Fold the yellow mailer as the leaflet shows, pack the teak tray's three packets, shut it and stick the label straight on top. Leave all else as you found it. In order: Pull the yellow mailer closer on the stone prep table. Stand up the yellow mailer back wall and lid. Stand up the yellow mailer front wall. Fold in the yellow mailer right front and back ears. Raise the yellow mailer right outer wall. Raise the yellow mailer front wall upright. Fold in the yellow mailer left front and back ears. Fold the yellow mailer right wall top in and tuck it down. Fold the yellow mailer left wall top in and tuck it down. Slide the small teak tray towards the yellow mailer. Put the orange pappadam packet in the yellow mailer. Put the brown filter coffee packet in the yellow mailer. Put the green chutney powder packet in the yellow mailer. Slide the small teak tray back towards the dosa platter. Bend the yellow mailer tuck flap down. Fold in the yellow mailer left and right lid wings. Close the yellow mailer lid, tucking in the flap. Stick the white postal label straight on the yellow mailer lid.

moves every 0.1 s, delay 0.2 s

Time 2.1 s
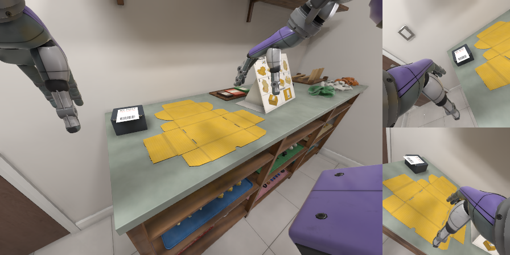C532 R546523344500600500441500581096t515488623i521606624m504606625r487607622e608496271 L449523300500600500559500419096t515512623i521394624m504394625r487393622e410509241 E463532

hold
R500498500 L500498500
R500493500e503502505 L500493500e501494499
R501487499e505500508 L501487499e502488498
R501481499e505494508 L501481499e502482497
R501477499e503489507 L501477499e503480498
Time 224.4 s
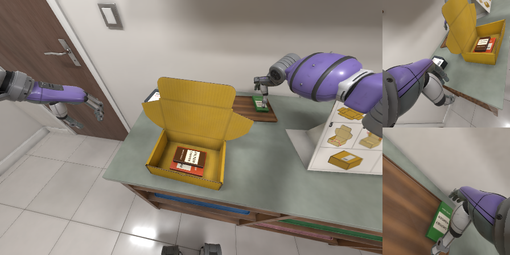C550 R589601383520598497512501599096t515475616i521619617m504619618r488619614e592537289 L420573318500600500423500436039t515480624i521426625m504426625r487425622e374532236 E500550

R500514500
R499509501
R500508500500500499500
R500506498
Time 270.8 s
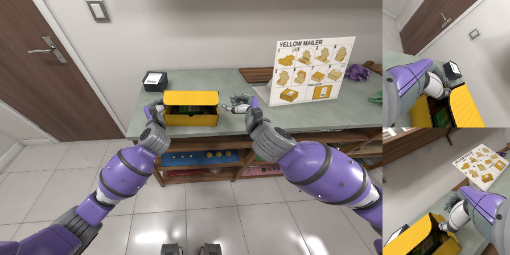C550 R536574343438540567567484572037t515521624i521573625m504573625r488574622e609572249 L472585357545511588588477458004t516464625i521447626m503443626r488443621e428599250 E500550

R501484502500489484500t500493500i500506500m500506500r500506500
R499483503500489483500t500498500i500502500m500502500r500502500
R498484503500489483500t500494500i500506500m500506500r500507500
R497484504500489483500t500498500i500502500m500502500r500502500
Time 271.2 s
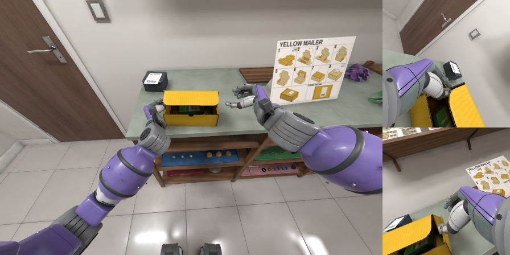C550 R537568344440557556547469582048t515515624i521578625m504578625r488579622e614561252 L472585357545511588588477458003t516464625i521447626m503443626r487443622e428599250 E500550

R496485505499490484500t500493500i500507500m500506500r500507500
R493485506498490484500t500498500i500502500m500502500r500501500
R489487507495491484500t500493500i500506500m500506500r500506500
R485488508494492485500t500498500i500502500m500502500r500502500
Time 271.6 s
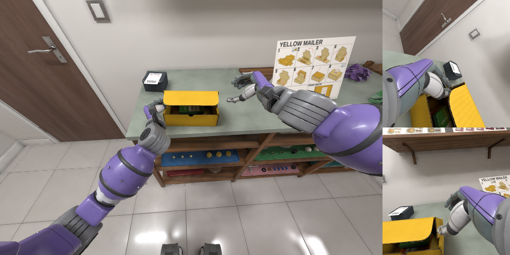C550 R535563345446569548530462588058t515510624i521584625m504583625r488584622e615553257 L472585357545511588588477458003t516464625i521447626m503443626r487443622e428599250 E500550

R481490509491493487500t500493500i500507500m500507500r500507500 Lt501492498m501505498
R477493510489494488500t501498500i500502500m500502500r500502500e478487538
R473495512487496489500t501493500i500506500m500507500r500507500e472486542
R471496514486497489500t500497500i500502500m500503500r500502500
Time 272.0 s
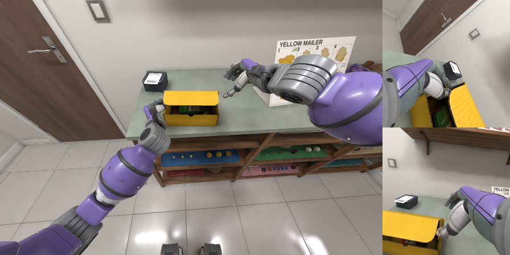C550 R528559348456583534513469594069t515505624i521589625m504589625r488589622e608549270 L472585357545512588588477458003t516464625i521447626m504443626r487443622e428599250 E500550

R470497514486498489500t500493500i500507500m500507500r500507500
R469496514485498489500t500497500i500503500m500502500r500502500
R470497513485498490500t500494500i500506500m500506500r500506500
R470498513486498490500t500497500i500503500m500503500r500503500
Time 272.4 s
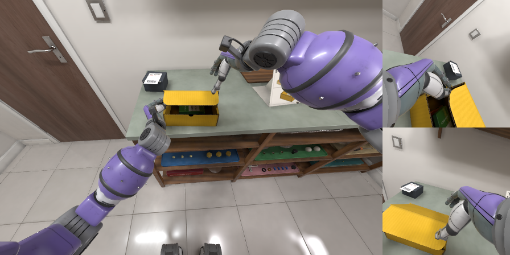C550 R517558353469594514506487599081t515499625i521595626m504595625r488595622e593542288 L472585357545512588588477458003t516464625i521447626m504443626r487443622e428599250 E500550

R469499513486497489500t500495500i500505500m500506500r500506500
R467501513485497489500m500503500r500503500
R467506511484497489500t500497500i500503500m500503500r500503500
R468510509484496490500i500501500 Lt500492498
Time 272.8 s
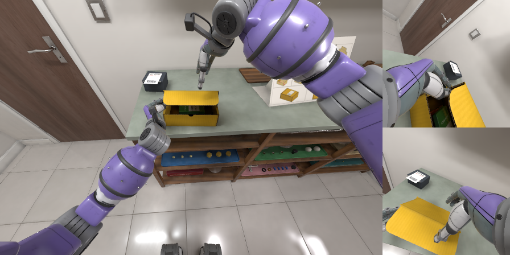C550 R504558358483598492502508600092t515493625i521600626m504600625r487601622e573535299 L472585357545512588588477458003t516464625i521447626m504443626r487443622e428599250 E500550

R468513507484496490500
R470514506485496491500t500501500i500499500
R480510503490498494500
hold
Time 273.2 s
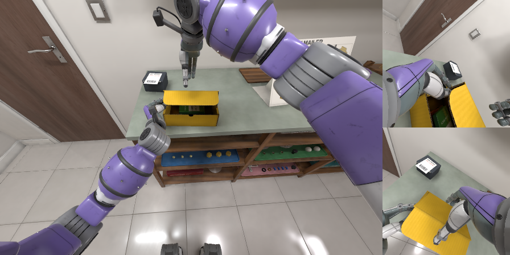C550 R492563360498595469499531595094t515492624i521601626m503601625r487602622e548529303 L472585357545512588588477458003t515464625i521447626m504443626r487443622e428599250 E500550

hold
R502500501501500500500
hold
hold
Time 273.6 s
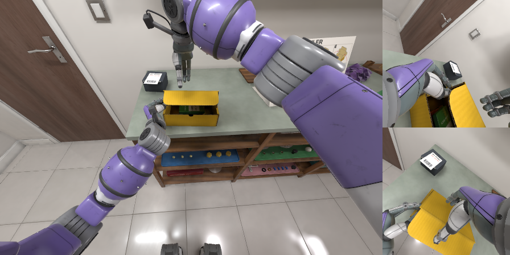C550 R490564360500594465499535594093t515493624i521601626m503601625r487602622e544528303 L472585357545512588588477458003t515464625i521447626m504443626r487443622e428599250 E500550

hold
R500511498503501500500
R499521495505502500500e515513500
R499525494505502500500
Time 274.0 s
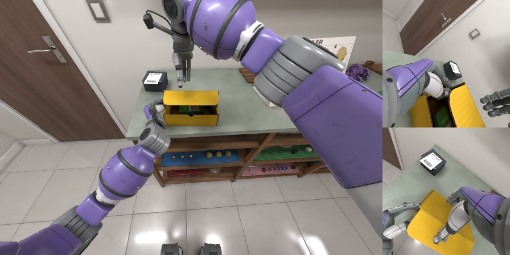C550 R490565360501594467499533594093t515493624i521601626m503601625r487602622e545529303 L472585357545512588588477458003t515464625i521447626m504443626r487443622e428599250 E500550

R499521495504502501500
R499516497
R500512499 Lt500494498i500501500m500504498r500501500
Lt500498499m500501499
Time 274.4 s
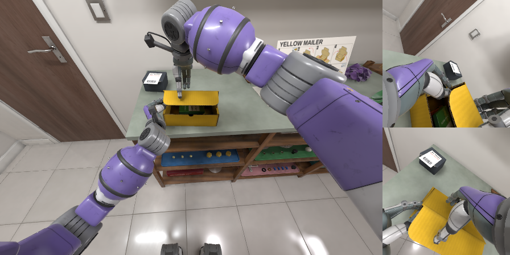C550 R490574358499596472502528596093t515493624i521601626m503601625r487602622e550535303 L472584356545512588588477458003t515464625i521447626m504443626r487443622e428599250 E500550

Lt500501500i500499500m500499500r500499500
R500501500 Lt500501500
Lt500502500i500498500m500498500r500497500
Lt500503500i500497500m500497500r500497500
Lt500505500i500492500m500494500r500494500
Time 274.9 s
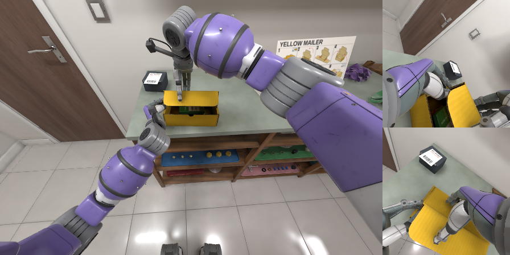C550 R490575358499596472502528596093t515493624i521601626m503601625r487602622e550535303 L472584356546511588588477458006t515465625i521446626m504442626r487441622e428599250 E500550

Lt500505500i500491500m500493500r500493500
Lt500503499i500494499m500497499r500496500
Lt500501499m500500499r501500500
L500499499500501501500i500499500m500501499r500501500
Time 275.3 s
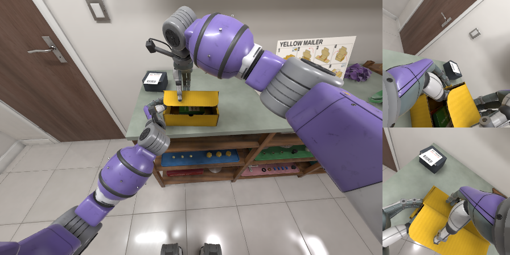C550 R490575358499596472502528596093t515493624i521601626m503601625r487602622e550535303 L472585356546511588587477457019t515470625i521438626m504435626r487434622e428599250 E500550

L501497493499505505500t500502500i500497501m500498500r500499500
L501495486499510510500t500503500i500496500m500497500r500497500
R500500500 L498493479499512511500i500497500
L495492476500511511500t500502500i500498500m500498500r500498500e464486487
